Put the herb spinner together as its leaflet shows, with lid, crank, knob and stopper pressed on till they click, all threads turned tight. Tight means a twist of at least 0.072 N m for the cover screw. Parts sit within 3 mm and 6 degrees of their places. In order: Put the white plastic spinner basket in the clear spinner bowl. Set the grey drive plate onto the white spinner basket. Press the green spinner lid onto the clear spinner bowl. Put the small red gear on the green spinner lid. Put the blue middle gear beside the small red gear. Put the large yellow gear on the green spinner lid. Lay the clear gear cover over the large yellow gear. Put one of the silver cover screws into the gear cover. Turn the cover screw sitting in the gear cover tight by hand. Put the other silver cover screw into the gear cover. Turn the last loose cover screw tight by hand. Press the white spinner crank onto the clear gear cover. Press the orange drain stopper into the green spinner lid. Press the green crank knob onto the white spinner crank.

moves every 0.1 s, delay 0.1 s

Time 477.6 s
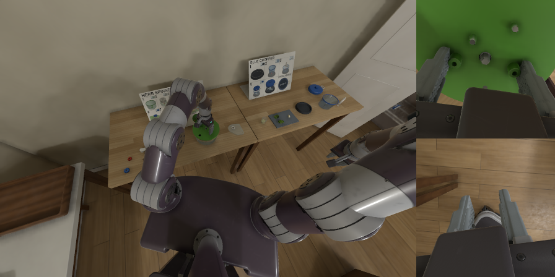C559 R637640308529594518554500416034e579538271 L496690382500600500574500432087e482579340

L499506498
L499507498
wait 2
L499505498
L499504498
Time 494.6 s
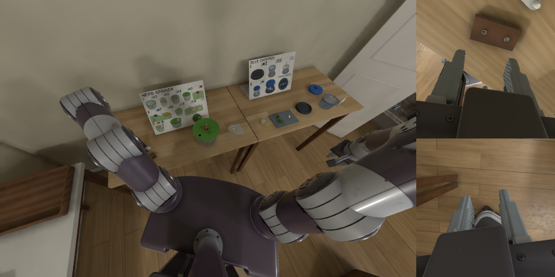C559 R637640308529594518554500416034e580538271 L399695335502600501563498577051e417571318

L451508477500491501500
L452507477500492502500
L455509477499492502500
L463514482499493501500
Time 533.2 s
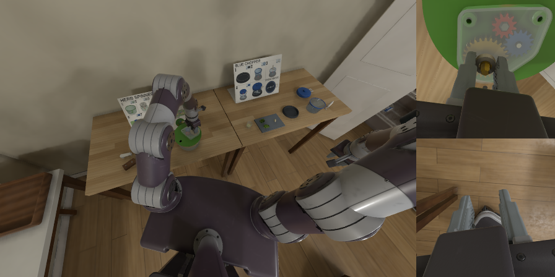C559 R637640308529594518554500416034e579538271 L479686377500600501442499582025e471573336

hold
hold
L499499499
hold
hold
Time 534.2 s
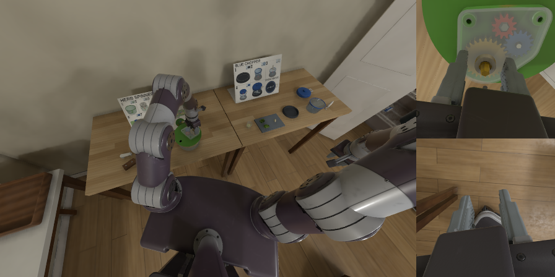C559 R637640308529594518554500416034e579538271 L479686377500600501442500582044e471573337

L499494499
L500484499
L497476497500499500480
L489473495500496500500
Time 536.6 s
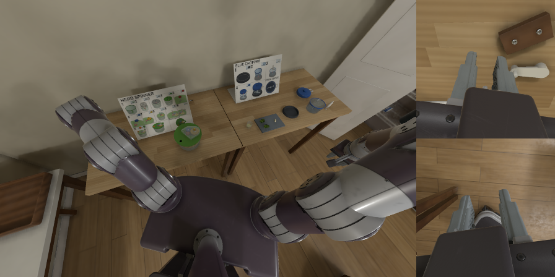C559 R637640308529594518554500416034e580538271 L385697337500600501401500485024e411577316

L480522491500493501500
L490522495
L497518498500499501500
L500509499
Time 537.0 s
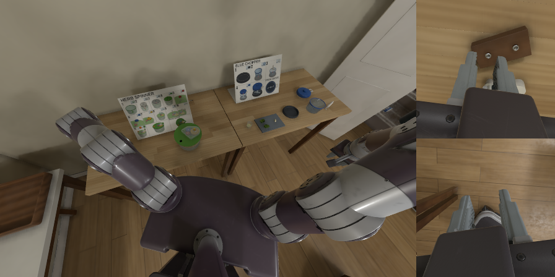C559 R637640308529594518554500416034e580538271 L378706333500600500403500477024e403586313

hold
hold
hold
hold
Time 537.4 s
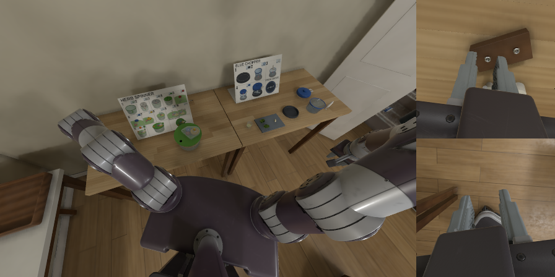C559 R637640308529594518554500416034e580538271 L378707333500600500403500476024e403588314

hold
L501499500
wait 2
L499505500
L497511502500499500500
L496512502
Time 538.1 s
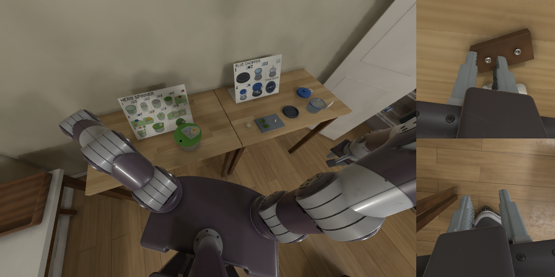C559 R637640308529594518554500416034e579538271 L377709333500600500403500476024e403589314

L498510500
hold
hold
L501500499500500500476
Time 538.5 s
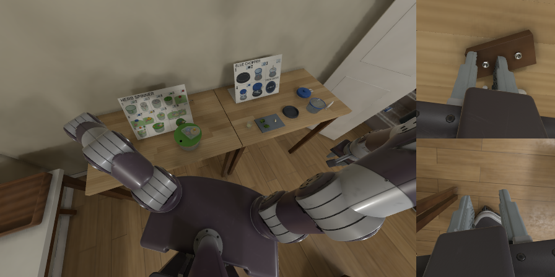C559 R637640308529594518554500416034e580538271 L377713334500600500403500476024e402593315

hold
hold
hold
hold
hold
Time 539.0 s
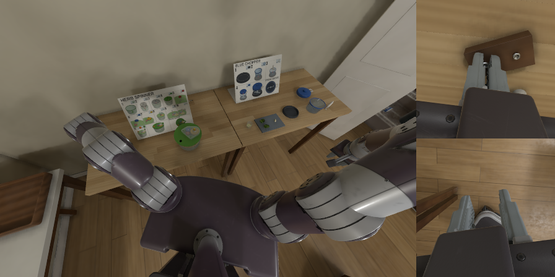C559 R637640308529594518554500416034e580538271 L376712334500600500403500476008e402593315

L501488500
L503475501
L512470503500502500500
L524471506500505500500
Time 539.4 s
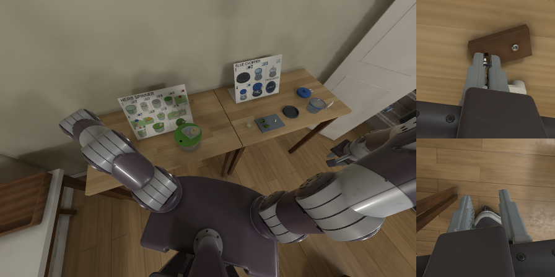C559 R637640308529594518554500416034e580538271 L378706334499600501403499476008e403589314

L536476511500507500500
L545482514500508499500
L549485515500508499500
L548486515500508499500
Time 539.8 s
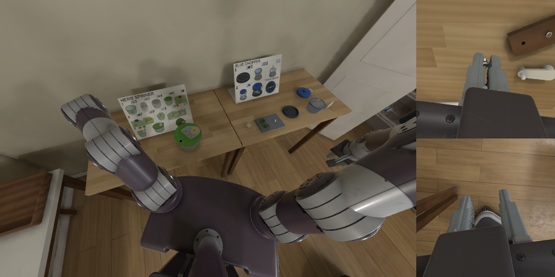C559 R637640308529594518554500416034e579538271 L394696340499600501401499486008e413577318

L549486514500509499500
L549486515500509499500
L549486515500509499500
L548486514500509499500
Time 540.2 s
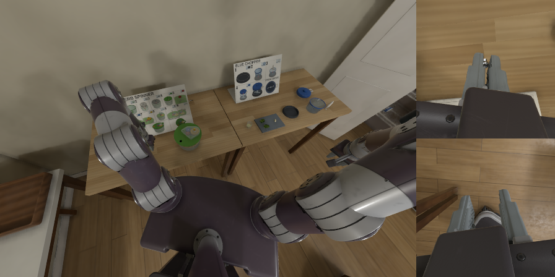C559 R637640308529594518554500416034e579538271 L416690347498600501400498499008e427570323

L548485514500509498500
L548485515500509498500
L549486515500510499500
L549486515500510499500
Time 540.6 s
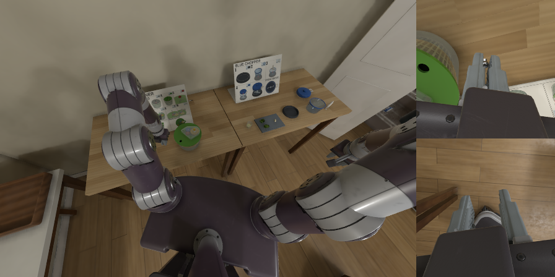C559 R637640308529594518554500416034e579538271 L437684353499600501401499513008e442564326

L549486515500510499500
L548485516500511499500
L548486515500511499500
L545489514500510498500
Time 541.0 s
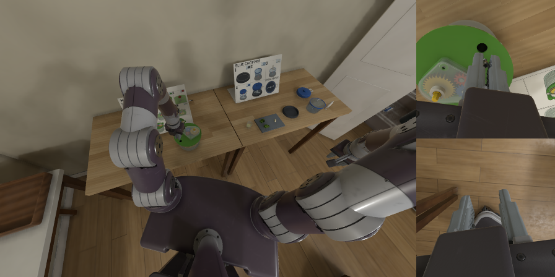C559 R637640308529594518554500416034e579538271 L458678360499600500404499529008e457560326

L536498511500508498500
L524507508500505499500
L513514504
L505517501501501499500
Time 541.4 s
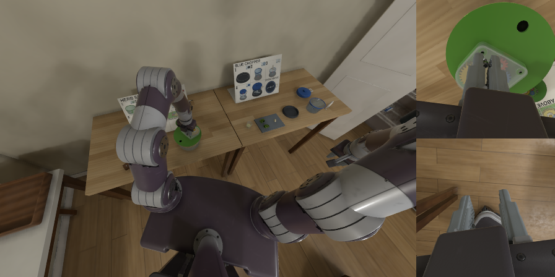C559 R637640308529594518554500416034e579538271 L472678365499600500408499539008e466562328

L500511500
L499503499
hold
hold
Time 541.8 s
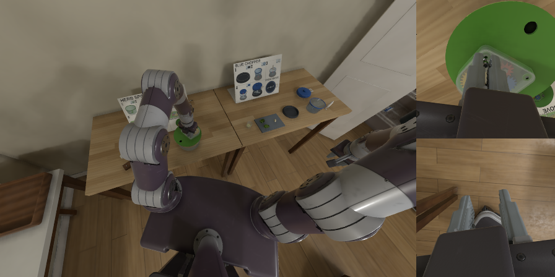C559 R637640308529594518554500416034e579538271 L473683365500600501408500539008e468565330

hold
hold
L499499500
L498499500
hold
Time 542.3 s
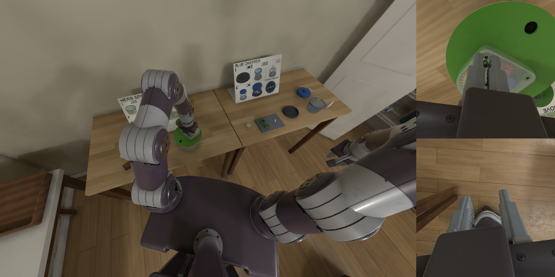C559 R637640308529594518554500416034e579538271 L473683365500600501408500539008e467565330

hold
hold
L499500499
L499503499
L499505499
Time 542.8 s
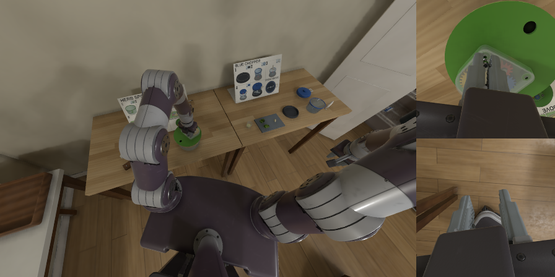C559 R637640308529594518554500416034e579538271 L473683365500600501408500539008e467565331

L499505499
L499504498
L499504498
L499503499
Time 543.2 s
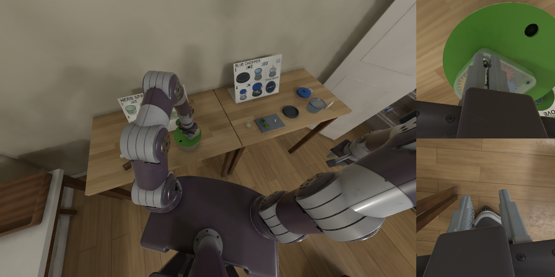C559 R637640308529594518554500416034e579538271 L473685365500600501408500539008e467567332

hold
L499499499
hold
hold
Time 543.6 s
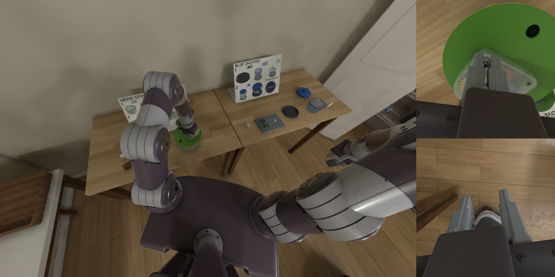C559 R637640308529594518554500416034e579538271 L473686365500600501408500539008e467567332

hold
hold
hold
L499500500500523500500
L500500500500546500500
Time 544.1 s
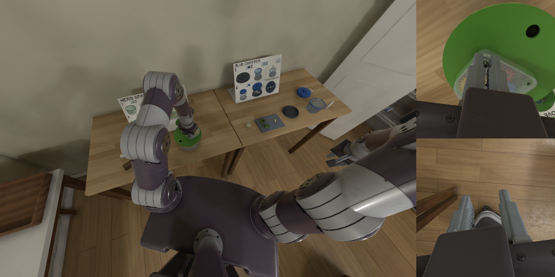C559 R637640308529594518554500416034e579538271 L473686365500600501410500544008e467567332

L500500500500553500500
L500500500500553500500
L500500500500553500500
L500500500500553500500
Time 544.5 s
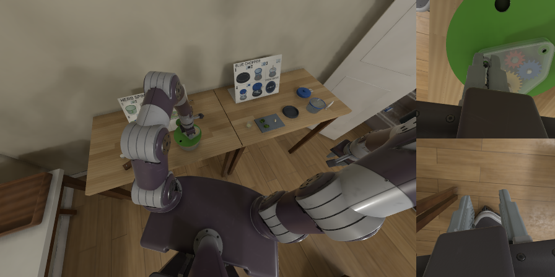C559 R637640308529594518554500416034e579538271 L473686365500600501469499595008e468568332

L500500500500553500500
L500500500500553499500
L500500500500553499500
L500500500500553500500
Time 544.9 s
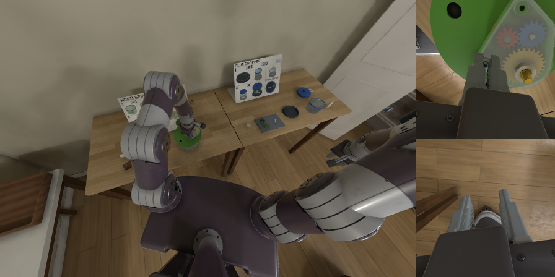C559 R637640308529594518554500416034e579538271 L473686365500600501549499587008e468568332

L500500500500554500500
L500500500500554500500
L500500500500553500500
L500500500500553500500
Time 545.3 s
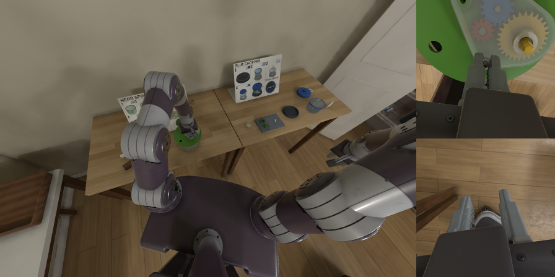C559 R637640308529594518554500416034e579538271 L473686365500600501597500524008e468568332

L500500500500553499500
L500500500500553499500
L500500500501554500500
L499500500501554500500
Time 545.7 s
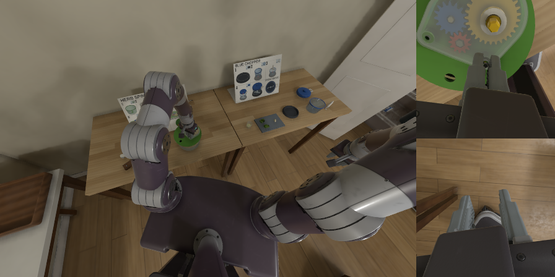C559 R637640308529594518554500416034e579538271 L473686365500600500584500445008e468568332

L499500500500554500500
L499500500500553500500
L499500500501553500500
L499500500501553500500
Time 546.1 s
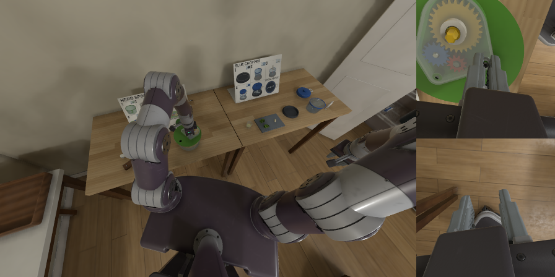C559 R637640308529594518554500416034e579538271 L473686365500600500516500401008e467568332

L499500501500553500500
L499500501500554500500
L499500501501553500500
L499500501501553499500
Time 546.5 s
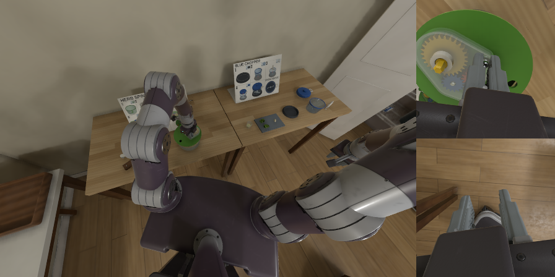C559 R637640308529594518554500416034e579538271 L473686365500600500439500421008e468568333

L499500501500554499500
L499500500501549500500
L499500500501531500500
hold
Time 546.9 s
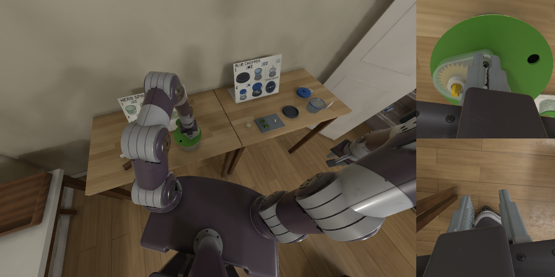C559 R637640308529594518554500416034e579538271 L473686365500600500401500483008e468568332

hold
hold
L499499501500500500510
L499499501500500500508
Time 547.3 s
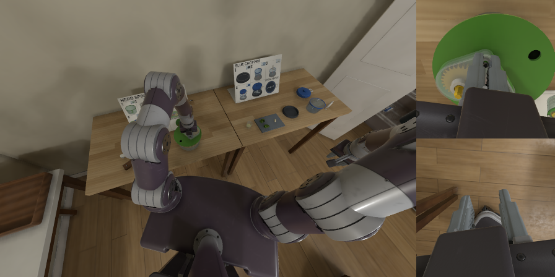C559 R637640308529594518554500416034e579538271 L473686365500600500401500488013e468568332

L499500499
hold
L499499498501487500500
L499499498501466500500
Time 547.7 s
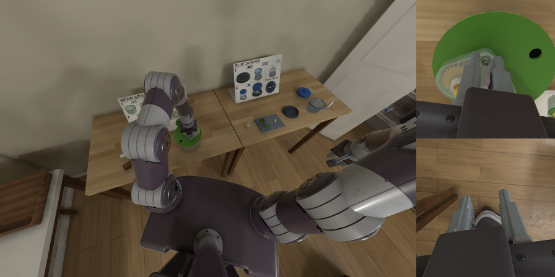C559 R637640308529594518554500416034e579538271 L473686365500600500401500485016e468568332

L499499499500452500500
L499500500500447500500
L499500499500446500500
L499499499500447500500
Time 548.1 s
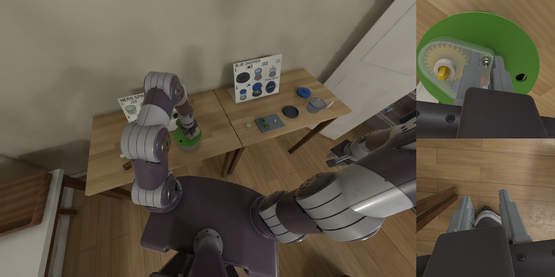C559 R637640308529594518554500416034e579538271 L473686365500600501436500423016e468568332

L500499499500447500500
L500499499500446500500
L499499499500446500500
L499499499500447500500
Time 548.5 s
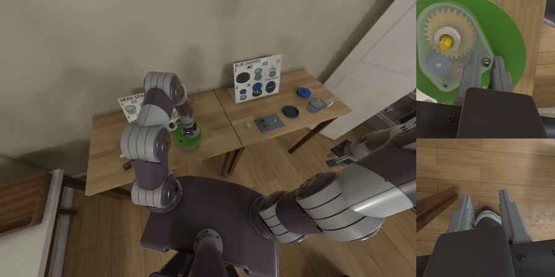C559 R637640308529594518554500416034e579538271 L473686365500600500514500401016e468568332

L499500499500447500500
L499500499500447500500
L499499499500447500500
L500499499500447500500
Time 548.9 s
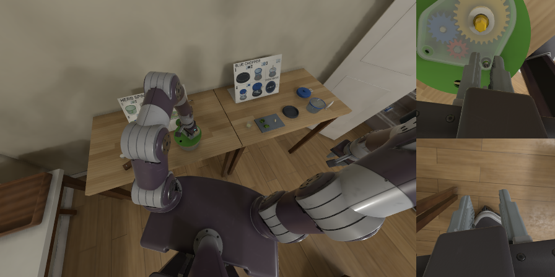C559 R637640308529594518554500416034e579538271 L473686365500600501582500442016e468568332

L500499499500447500500
L499499499500446500500
L499499499500447500500
L499500499501447500500
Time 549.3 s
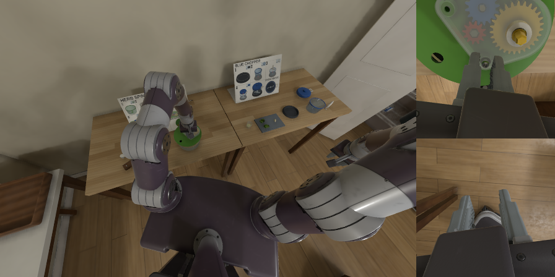C559 R637640308529594518554500416034e579538271 L473686365500600500598500521016e468568332

L499500499501446500500
L499499499500446500500
L500499500500447500500
L500499500500447500500
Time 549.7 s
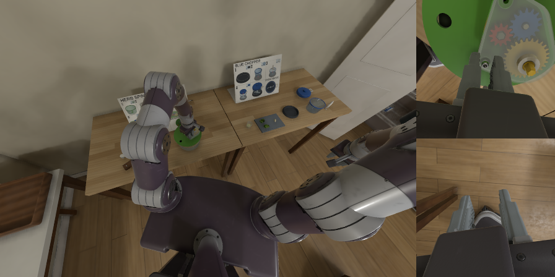C559 R637640308529594518554500416034e579538271 L473686365500600500551500586016e468568332

L499499499500447500500
L499500499501446500500
L499500499501446500500
L499499498500447500500
